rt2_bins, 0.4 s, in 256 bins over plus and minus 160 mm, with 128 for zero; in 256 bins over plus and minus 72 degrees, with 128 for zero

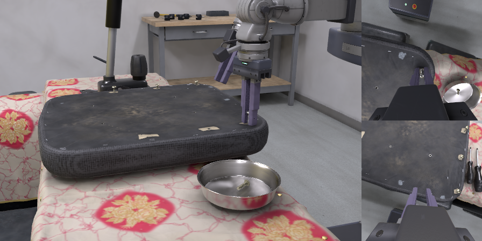R 596 -54 112, 46 10 -88, 21 -98 0, 22. L 637 228 84, 0 0 -100, -30 95 0, 12. Camera 1019 1029 378, -25 -91 -32, -96 27 -1

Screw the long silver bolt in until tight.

0 128 128 128 128 128 128 184 128 128 128 128 128 142 170
